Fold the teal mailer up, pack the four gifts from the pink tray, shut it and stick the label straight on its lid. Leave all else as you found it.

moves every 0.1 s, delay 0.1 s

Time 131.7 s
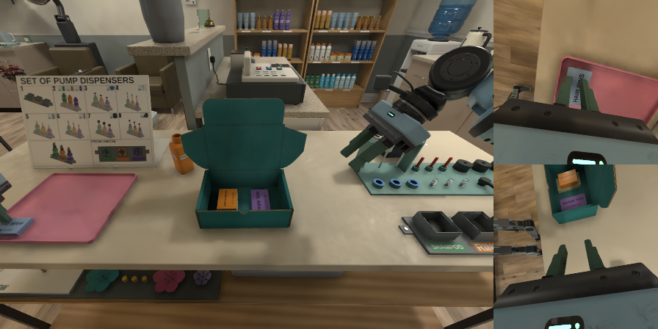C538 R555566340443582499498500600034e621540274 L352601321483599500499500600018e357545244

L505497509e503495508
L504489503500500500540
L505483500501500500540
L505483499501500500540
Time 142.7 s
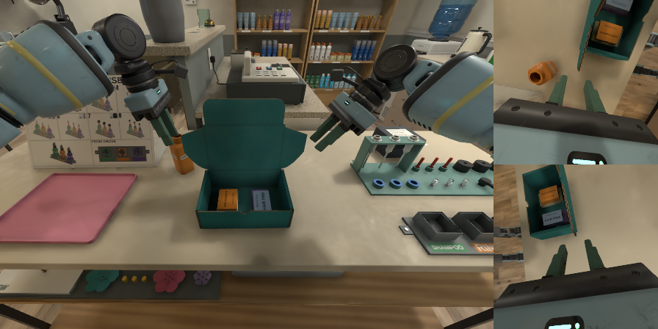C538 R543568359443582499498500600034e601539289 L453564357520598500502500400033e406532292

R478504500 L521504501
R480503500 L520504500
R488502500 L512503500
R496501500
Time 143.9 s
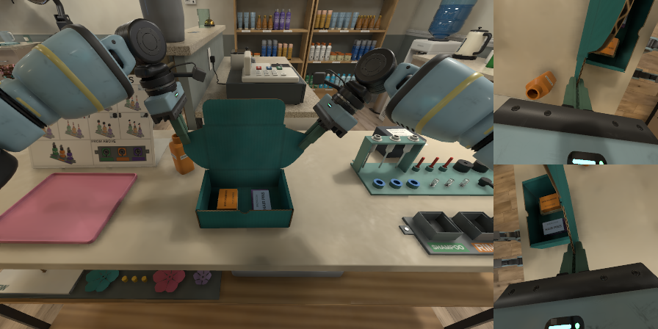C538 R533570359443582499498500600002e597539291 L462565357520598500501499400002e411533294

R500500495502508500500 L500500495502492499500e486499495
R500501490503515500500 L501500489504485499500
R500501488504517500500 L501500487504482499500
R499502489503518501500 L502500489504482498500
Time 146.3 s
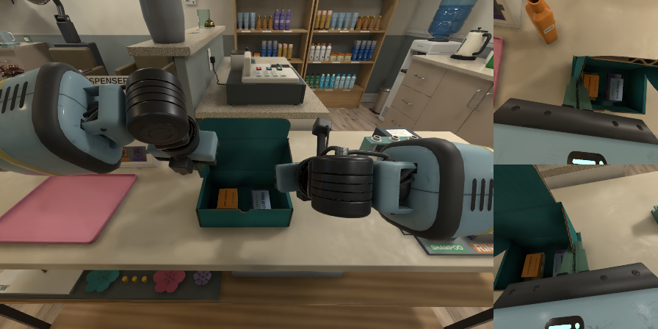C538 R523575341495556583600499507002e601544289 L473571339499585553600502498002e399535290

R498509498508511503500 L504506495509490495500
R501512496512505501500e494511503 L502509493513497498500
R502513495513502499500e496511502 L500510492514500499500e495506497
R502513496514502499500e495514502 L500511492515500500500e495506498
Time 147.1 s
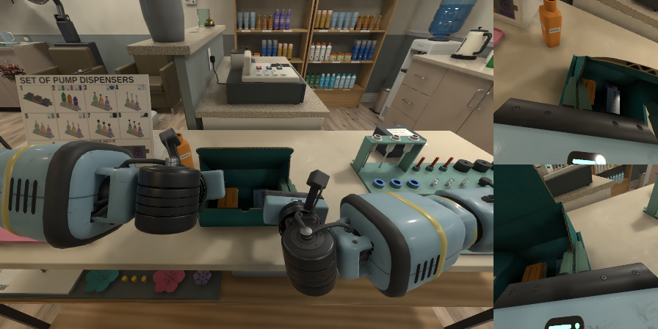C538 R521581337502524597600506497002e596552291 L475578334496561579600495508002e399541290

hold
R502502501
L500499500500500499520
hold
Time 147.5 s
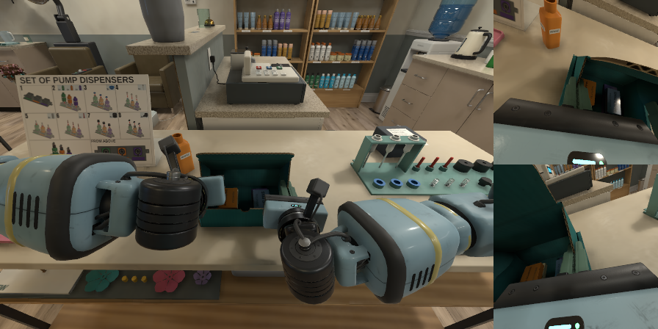C538 R521581337502522598600506497002e596553291 L475579334496559581600495508003e399541290

hold
hold
L500499498
L498491488500502501500
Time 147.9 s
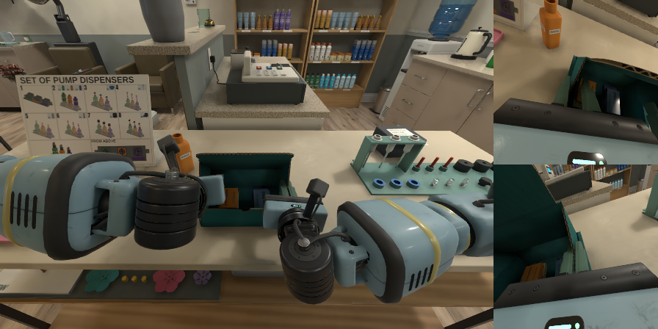C538 R521581337502522598600506496002e595553291 L475578333497559581599494508022e399541290

L495482480500503503500
L488485485500502502500
L481491494499502501500e479493487
L476494499498504503500e472491482
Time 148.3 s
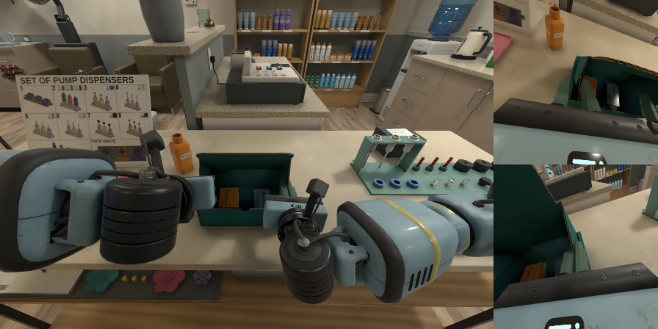C538 R521582337503522598600506496002e595553292 L469572327498559581600497505022e393538286

L476493501497507505500
L478491503496511508500
L480488505495514510500
L483483506494515510500
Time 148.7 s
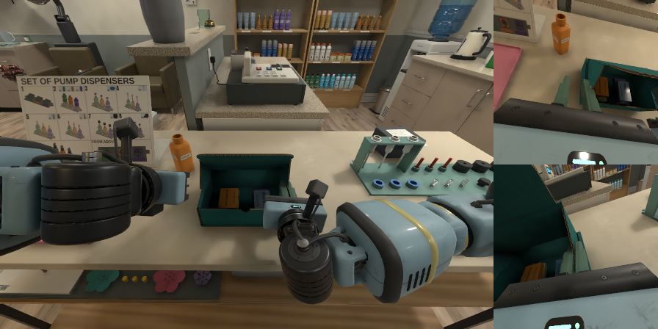C538 R521582337503522598600506496002e595554292 L461570328503563578599506492022e383536279

L486480507493515510500
L490478508494515510500
L494476508494515510503
L497475509494515510500
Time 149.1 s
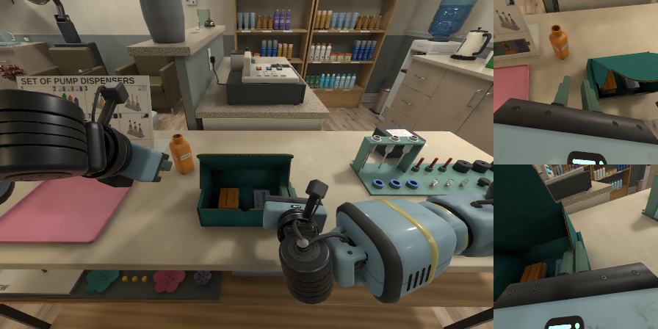C538 R521582337503522598600506496002e595554292 L455559332511572568592519465025e376529271

L500475509494515510508
L503475509494515511500e510482504
L505475509494515511507e513481506
L510478509494515510500
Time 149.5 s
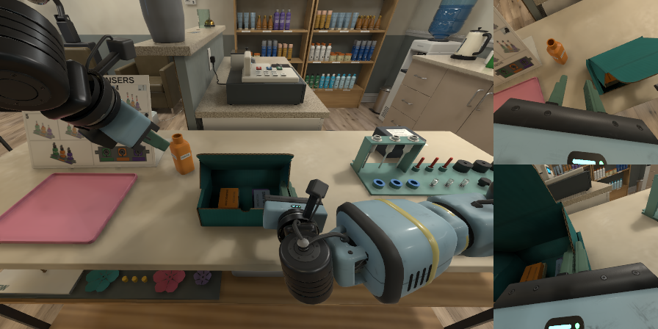C538 R521582337503522598600506496002e595553292 L456549335513579560579527446039e378523271

L516481509494515510508
L522487509494515511500
L526493508494515510507
L529498507494515510500
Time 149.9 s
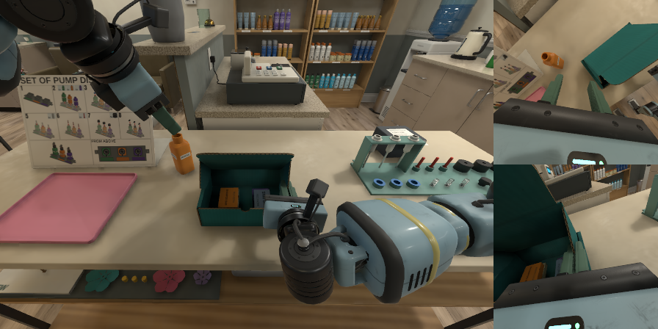C538 R521582337503522598600506496002e595553292 L463542338513587548560532427054e388516277

L529500507495515510508
L530501506495515510500
L529502505494515510508e536491513
L530503505494515510500
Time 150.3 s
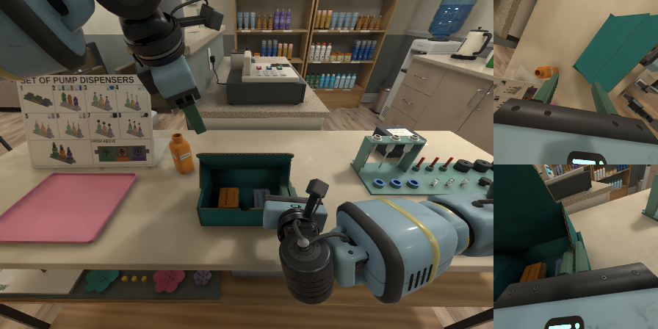C538 R521582337503522598600506496002e595553292 L476542341510592537536532412069e403513285

L529504504494514510504
L527509503494514510500
L525514502495514510500
L518519500496511507500
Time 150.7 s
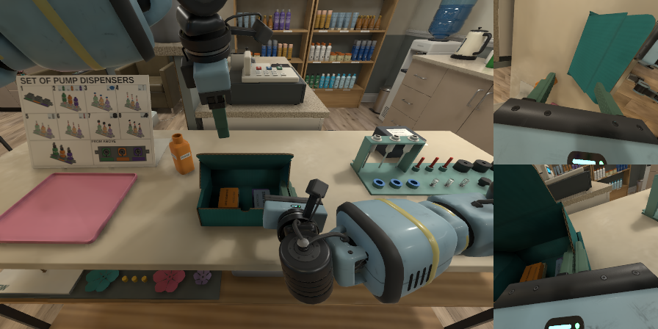C538 R521582337503522598600506496002e595553292 L489544342503596527511527404075e420511290

L510521497498507504500
L503519491
L501517485499500500496e491503500
L500514486
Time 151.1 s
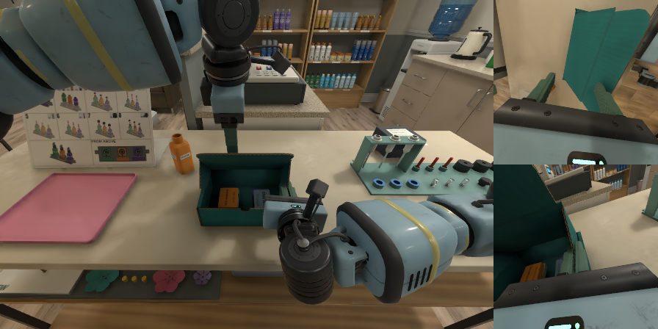C538 R521582337503522598600506496002e595553292 L492553340500597524501524403075e425515293

L501514490499500500495
L500516492
L500518495
L500518497499500500500
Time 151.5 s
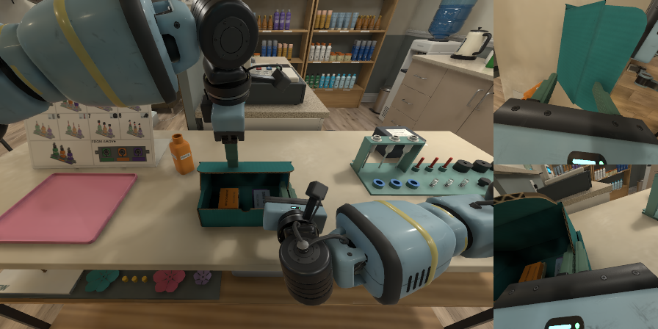C538 R521583337503522598600506496002e595554292 L493558335500597523501523403068e422516293

L500518499499500500496
L500518501
L500517504
L499517506499500500500
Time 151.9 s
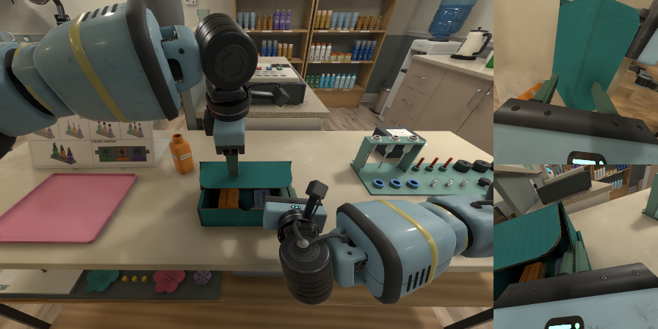C538 R521583337503522598600506496002e595554292 L493565335500598522501522402063e421520294

L499517508499500500497
L499516510
L499513510500500501481
R500500500 L499509505
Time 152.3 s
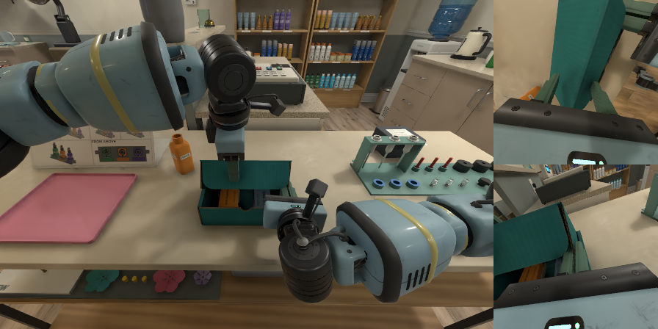C538 R522582337504523597600505495002e595554292 L493570338500598520501520402054e422523295

L500505499
L500503498501499500497
hold
hold
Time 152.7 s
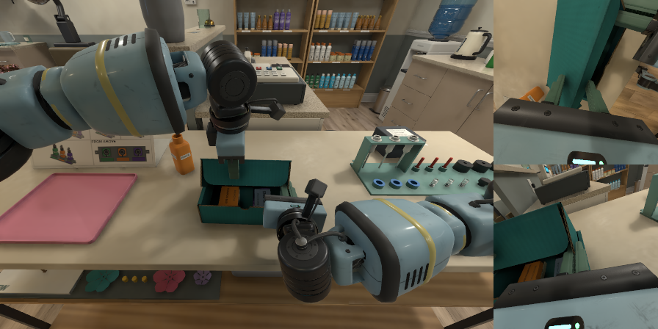C538 R522583337504522597600505495002e595554292 L492571338499598521501521402041e422524295

L500502500
R499500500500499501520
hold
hold
L500502500499500499500
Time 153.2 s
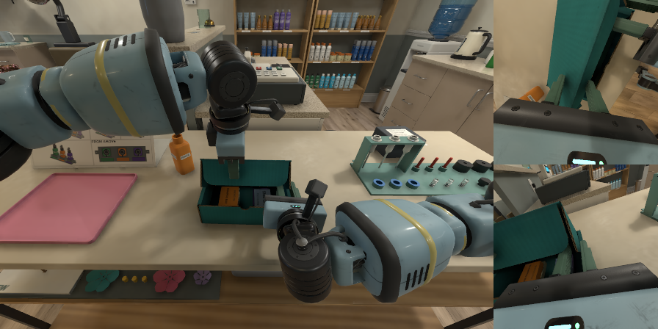C538 R522583337503522597600505495022e595554292 L492571338499598521501521402040e422524295

R500499498
R500496488500500499500
R499493478500501498500
R498493473499501498500e492499504
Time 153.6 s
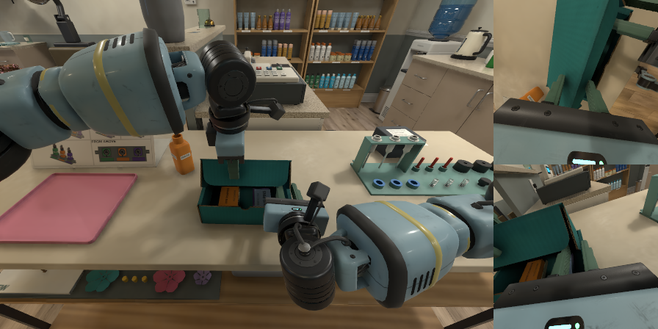C538 R522581334504522597600504495022e595554292 L492571338500598521501521402041e422524295

R500493475499501498500e493497503 Le501498498
R510493487496500499500e508494497
R521493501492500500500e525491489
R526494507490500500500e532488485
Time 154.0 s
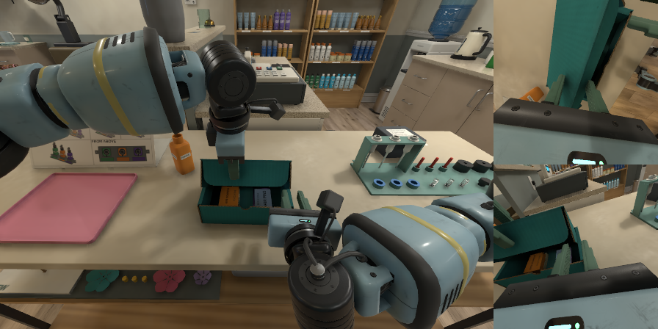C538 R524578326505527596600502495022e595552292 L493571338500598521501521402041e422523295

R526493508491500500500e531486484 L501503501501500500500
R522491511495500500500e526488485 L502507501506502500500
R519489516e523491486 L503511500512504500500
R517488518e520492487 L502513498514503500500
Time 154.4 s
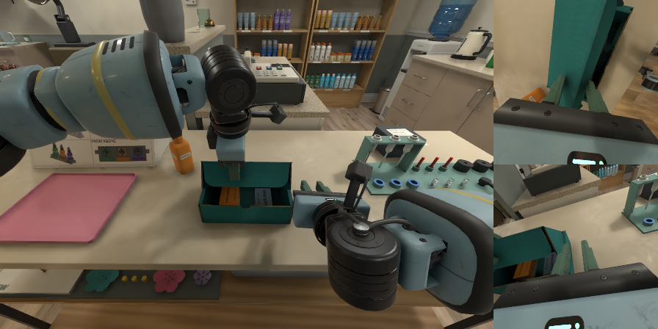C538 R535574330505536593600501495022e608547285 L493573338500596527499527404040e421523295

R517489518e516492488 L501514496515501499500
R518489517500500499500e517492487 L501514495515500499500
R520489516499499497500e518491485 L500514495515500500500
R521490513499497494500e517490484 L500514496514500500500
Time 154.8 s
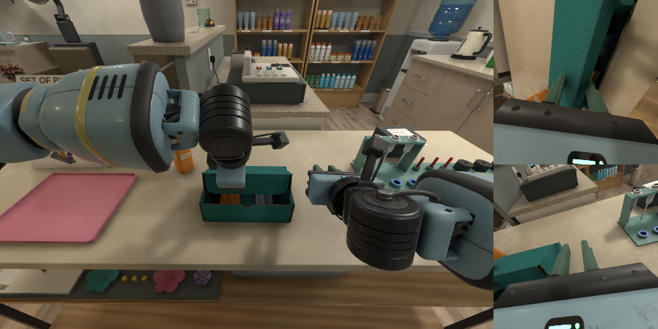C538 R542569338505536593600500495022e615544280 L493578336501587548497548413040e417524294

R523492510499496490500e517490483 L500514496512500499508
R525494508499496488500 L501510495503501499500
R526495505498496488500 L500505495494501500511
R526497501498496489500 L500503494489500501500
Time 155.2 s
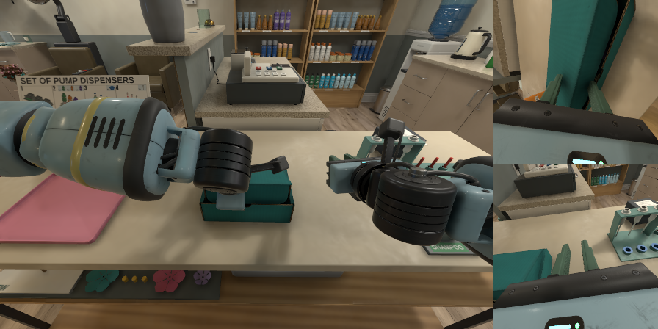C538 R553566342505537593599485500022e623540272 L493583333502582557497557418055e416526294

R527498499499495489500 L500503494488500501504
R527499499499495488500 L500504494488500500500
R527498499499496488500e516495477 L499504494488500500503
R526498499498496489500 L499503494488500500500
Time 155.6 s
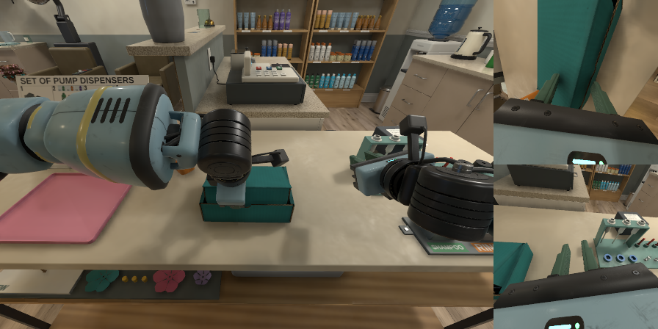C538 R564565342506538592594467508022e631539262 L493584331501590543497543410064e416526294

R527499499498496489500 L499503494488500501500
R527499499499496488500 L500503495488500501500e504500501
R527499498499496488500 L500504496487500500500
R527498498498495489500 L500504497488500500500
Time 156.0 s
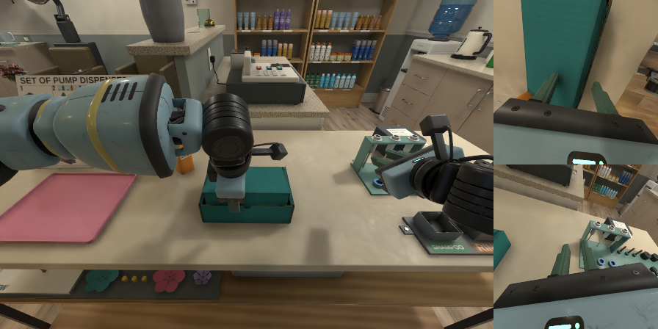C538 R576564342507539592586451514022e637538251 L493585329501596527497527404064e417528295

R527499499498495489500 L500506497487500501500
R527499499499496488500 L500506497485500501500
R527499499499496488500 L500507497484500500500
R527498499499496488500 L500509498489500500500
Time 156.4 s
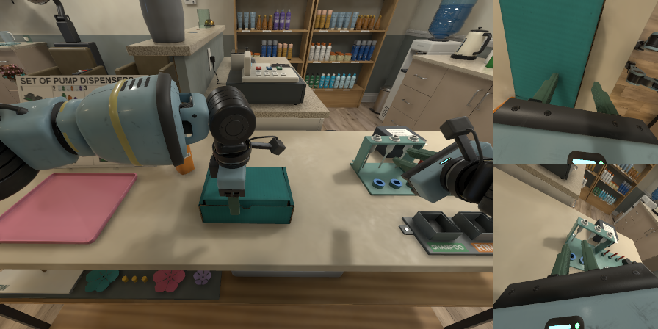C538 R589564341507539592573436522022e642540238 L493587327500600503497503400064e421531296

R527498498499496489500 L500510499
R526498498499496489500 L500507499
R527498499498495488500 L499502499
R527499499498495488500 L499490500
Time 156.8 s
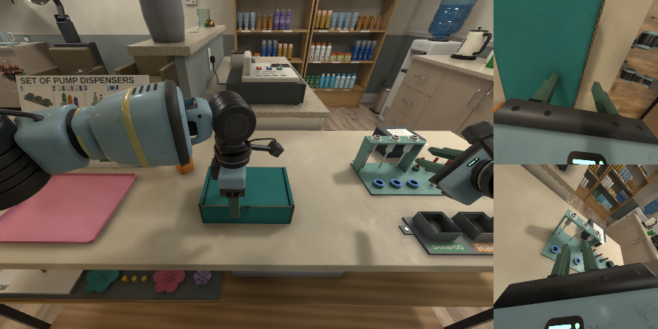C538 R600563340508540591561426527022e644542232 L493589327500600500497500400064e421533297

R527499498499496489500 L497478501
R526498498499496489500 L487472504e491484495
R527498499499496488500 L475472508
R526498499499495488500 L469473510
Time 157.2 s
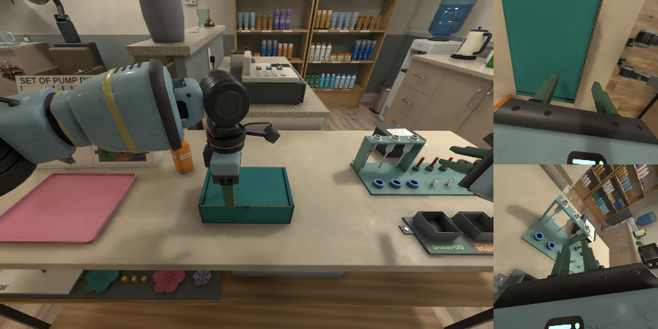C538 R612562340509540591545417532022e645543224 L489580328500600500497500400064e420529296

R526499498499495488500 L469473510
R527499498499496488500 L469474510
R527499499498496488500 L468473510
R526498499498496489500 L469474510e485487491
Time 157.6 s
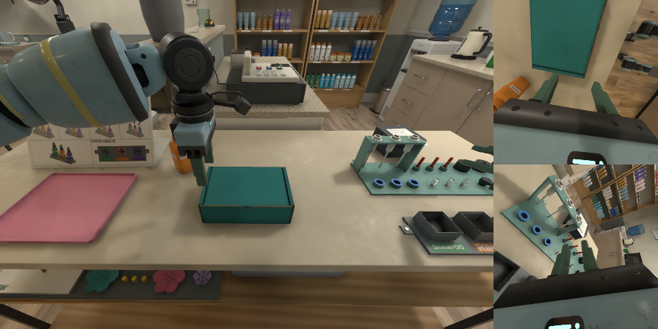C538 R623561339510540591527411536022e646545218 L476568333500600500497500400064e411524292

R525499499499496489500 L471475509
R516499499500497493500 L482485505
L494495502
R501500500 L500500501
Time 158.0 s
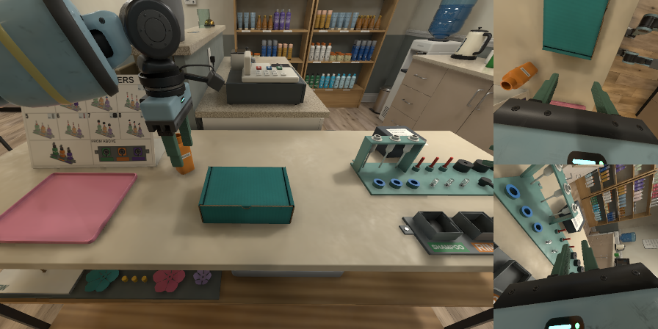C538 R632561339511540591513409538022e646545215 L466560336500600500497500400064e405520289

hold
hold
hold
B500499501
B499496503
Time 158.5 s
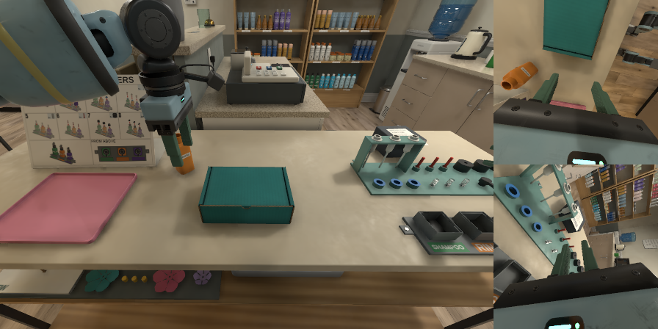C538 R632561339511540591514409538022e646545214 L466560336500600500497500400064e406520289

B498492506
B498487509
B497483511
B496479514
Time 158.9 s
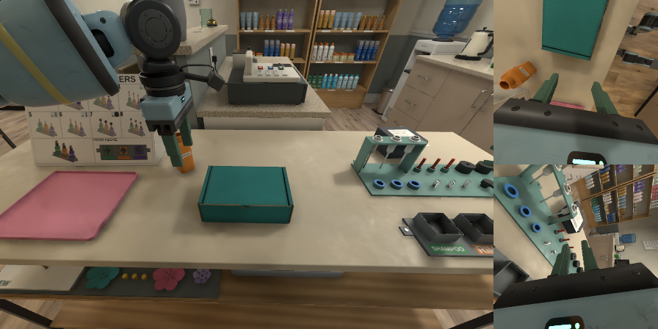C538 R632561339511540591513409538022e646545214 L466560336500600500497500400064e406520289

B496475517
B496472520
B495470521
B495468523
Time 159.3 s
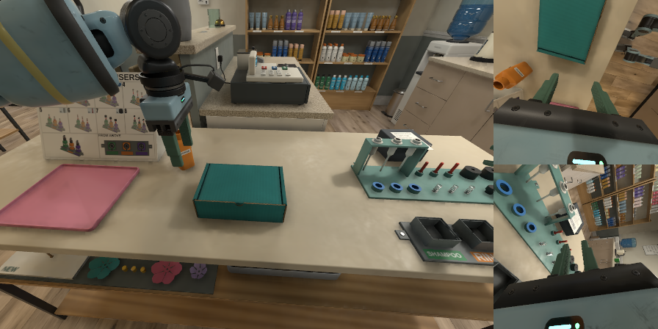C538 R632561339511540591514409538022e646545214 L466560336500600500497500400064e406520289

B494466524
B494464525
B494463526
B494462527
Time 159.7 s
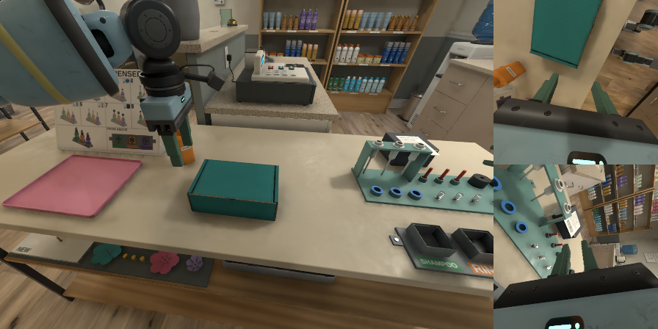C538 R632561339511540591514409538022e646545214 L466560336500600500497500400064e406520289

B494462526
B494463526
B494464525
B495466524
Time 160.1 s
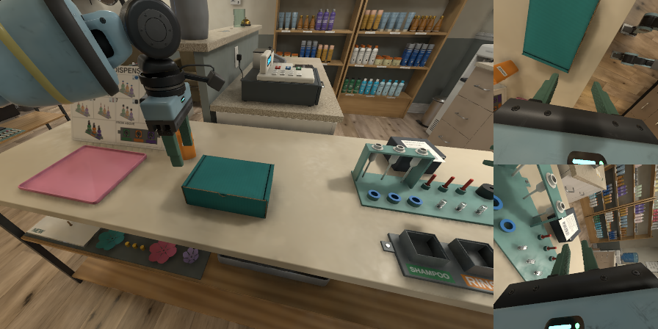C538 R632561339511540591514409538022e646545214 L466560336500600500497500400064e405520289

B495468523
B495470521
B495473519
B496477516
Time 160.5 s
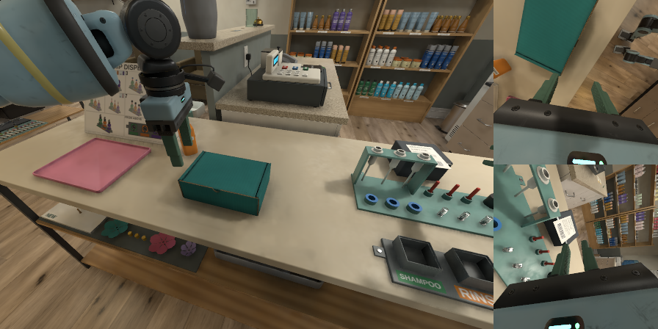C538 R632561339511540591514409538022e646545214 L466560336500600500497500400064e405520289

B497480514
B497484511
B498489508
B499493505
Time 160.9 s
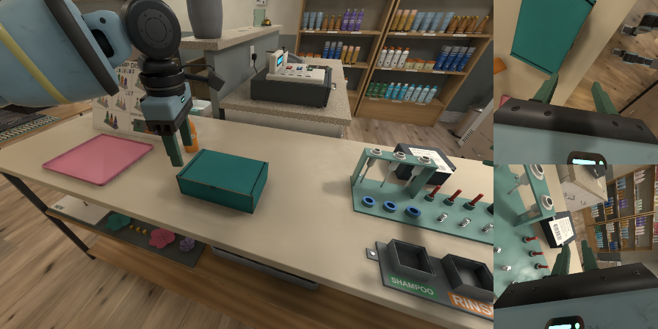C538 R632561339511540591514409538022e646545214 L466560336500600500497500400064e405520289

hold
hold
hold
hold
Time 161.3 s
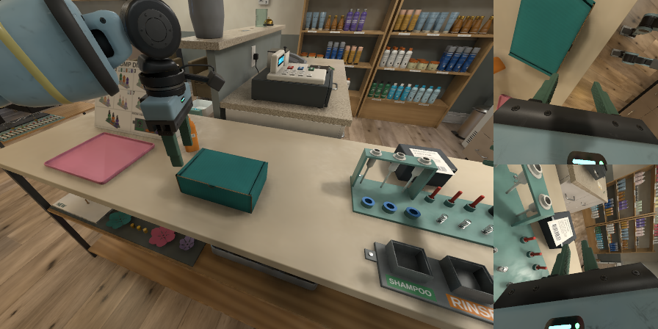C538 R632561339511540591514409538022e646545214 L466560336500600500497500400064e405520289

hold
R500515505500498500500
R499529510500496500500
R499536513500496500500
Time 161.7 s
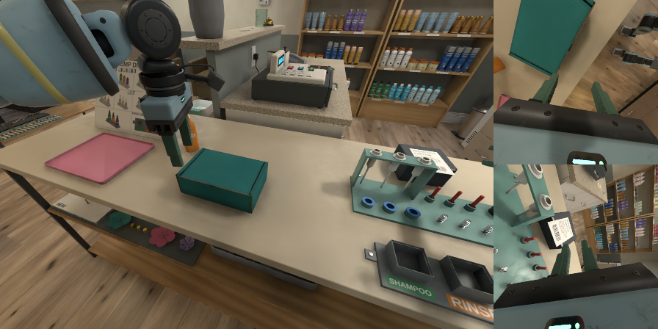C538 R632563340510540591513409538022e646545215 L466560336500600500497500400064e406520289

R499533512500496500500
R500520507
R500506502
hold
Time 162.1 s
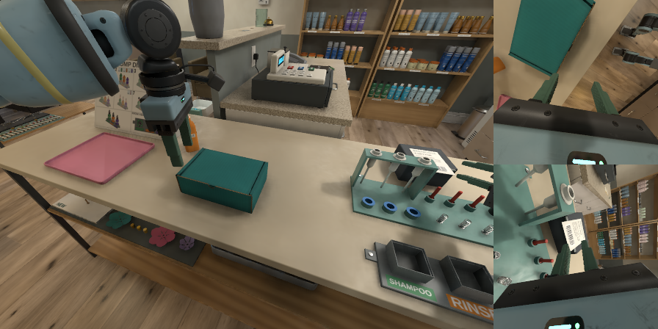C538 R631576344505540592511409539022e646545219 L466560336500600500497500400064e405520289

hold
hold
hold
R501514507
R502527514
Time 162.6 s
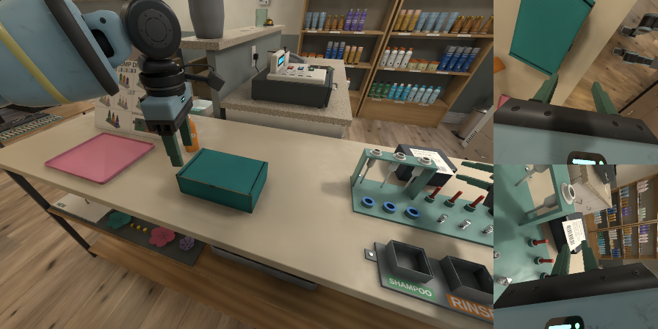C538 R631576344505540592511409539022e646545219 L466560336500600500497500400064e406520289

R501525514
R501515510
R501507510
R501503513
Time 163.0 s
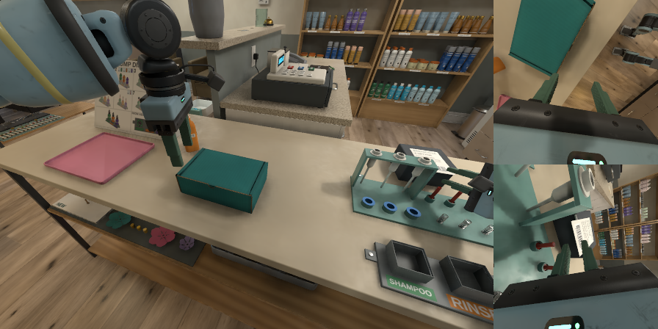C538 R632586350504540592511409539022e645546227 L466560336500600500497500400064e406520289

R501502515
R500502513
R501501507
R501500502
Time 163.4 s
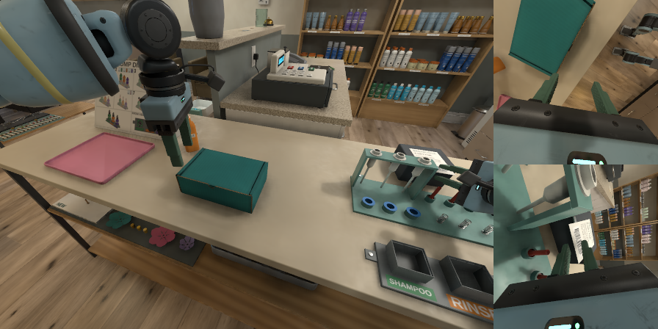C538 R632587356504540592511409539022e644546232 L466560336500600500497500400064e406520289

R500500500
R499500500500500500478
hold
R500500500
